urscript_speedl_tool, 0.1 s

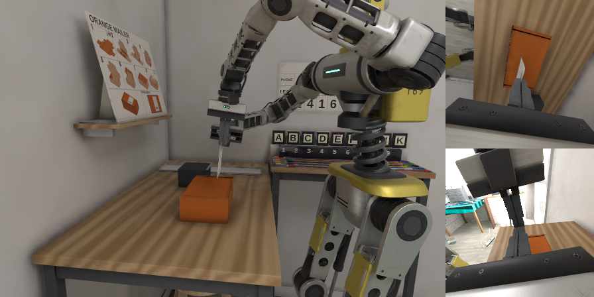R 4 137 875, -13 15 -98, -98 -14 11, 0. L 0 132 841, -14 99 2, -98 -14 12, 0. Base. Camera 349, 0 18 98, 100 -1 0

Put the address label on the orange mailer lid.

speedl(in_tool([0.000, 0.000, 0.000, 0.00, 0.00, 0.00]), a=5) # right
rq_move(255) # right
speedl(in_tool([0.000, 0.000, 0.000, 0.00, 0.00, 0.00]), a=5) # left
rq_move(255) # left
set_base([0.000, 0.000, 0.00])
